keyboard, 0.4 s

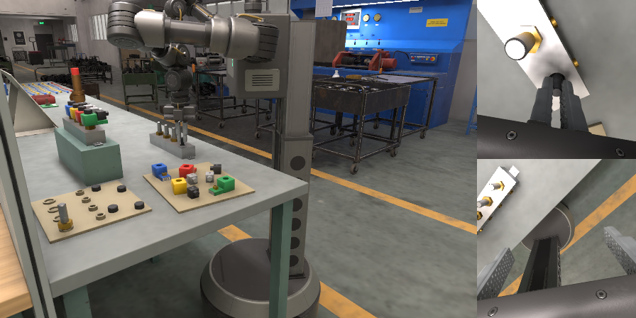R -254 90 1479, 0 100 0, -13 0 99, 110. L -204 338 1183, 0 100 0, 100 0 -7, 10. Base. Camera 1253, 0 33 94, 100 0 0

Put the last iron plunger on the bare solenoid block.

L> f6 x10
